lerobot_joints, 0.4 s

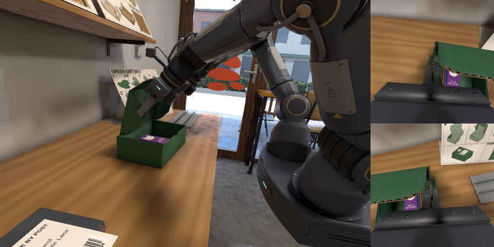R joints 5 29 39 105 -80 56 82, 546 -110 987, 62 -10 -77, -18 -98 -1, 2. L joints 18 37 55 101 -84 55 68, 571 96 986, 63 -4 -77, -5 -100 1, 2. Torso joints 447. Base. Camera 355 634 1125, 15 -95 -28, -98 -18 9
{"right_j1.pos": 4.6, "right_j2.pos": 29.1, "right_j3.pos": 39.2, "right_j4.pos": 104.6, "right_j5.pos": -79.6, "right_j6.pos": 55.9, "right_j7.pos": 82.4, "right_grip.pos": 2, "left_j1.pos": 18.1, "left_j2.pos": 36.6, "left_j3.pos": 55.4, "left_j4.pos": 101.4, "left_j5.pos": -84.1, "left_j6.pos": 55.2, "left_j7.pos": 67.6, "left_grip.pos": 2, "t1.pos": 447.3, "forward.pos": 0.0, "left.pos": 0.0, "turn_left.pos": 0.0}

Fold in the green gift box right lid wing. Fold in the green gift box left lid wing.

{"right_j1.pos": 1.4, "right_j2.pos": 31.3, "right_j3.pos": 32.5, "right_j4.pos": 116.9, "right_j5.pos": -111.2, "right_j6.pos": 54.7, "right_j7.pos": 112.7, "right_grip.pos": 0, "left_j1.pos": 19.2, "left_j2.pos": 37.6, "left_j3.pos": 50.3, "left_j4.pos": 114.0, "left_j5.pos": -117.0, "left_j6.pos": 49.2, "left_j7.pos": 96.9, "left_grip.pos": 0, "t1.pos": 446.4, "forward.pos": 0.0, "left.pos": 0.0, "turn_left.pos": 0.0}
